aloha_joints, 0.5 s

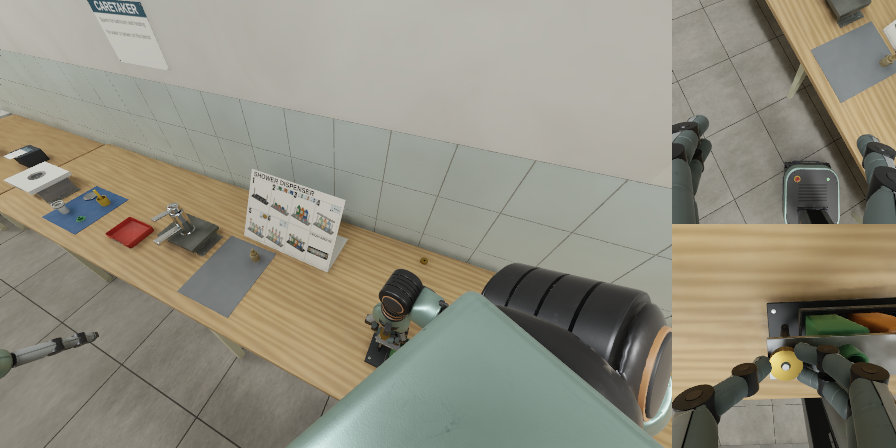R joints -34 27 132 22 -94 167, 242 -299 972, 0 0 -100, -86 -51 0, 19, tips 0 -19 144, 12 17 146, -12 18 146. L joints 17 29 126 35 -112 110, 501 301 1207, 42 -5 -91, -2 -100 5, 126, tips 0 75 145, 12 -74 147, -12 -74 147. Torso joints 916. Base. Head -35 47. Camera 118 -47 1677, 55 -39 -73, -58 -82 0
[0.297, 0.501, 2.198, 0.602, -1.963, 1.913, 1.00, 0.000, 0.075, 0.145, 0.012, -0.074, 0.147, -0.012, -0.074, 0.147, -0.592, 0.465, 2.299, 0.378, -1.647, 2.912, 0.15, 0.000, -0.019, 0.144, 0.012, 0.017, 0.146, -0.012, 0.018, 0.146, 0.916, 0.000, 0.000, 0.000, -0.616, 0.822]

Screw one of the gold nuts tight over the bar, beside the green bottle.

[0.297, 0.500, 2.197, 0.602, -1.963, 1.913, 1.00, 0.000, 0.075, 0.145, 0.012, -0.074, 0.147, -0.012, -0.074, 0.147, -0.595, 0.464, 2.302, 0.377, -1.649, 2.803, 0.22, 0.000, -0.023, 0.145, 0.012, 0.021, 0.146, -0.012, 0.022, 0.147, 0.916, 0.000, 0.000, 0.000, -0.616, 0.822]
